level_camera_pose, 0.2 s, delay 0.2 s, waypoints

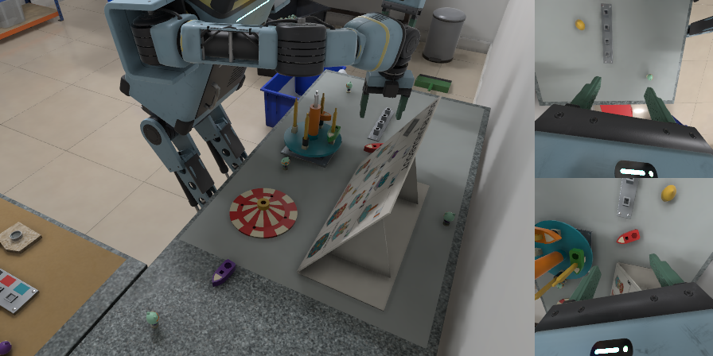R 307 607 947, -2 100 3, 100 2 -6, 86. L 389 517 1243, -16 97 -19, -77 0 64, 77. Base. Camera 1549, 0 66 75, 100 0 0
R577652487498600503600502494086 L597629561484597481423500564077 B500500500

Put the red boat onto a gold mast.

R580669491499600500600501504086
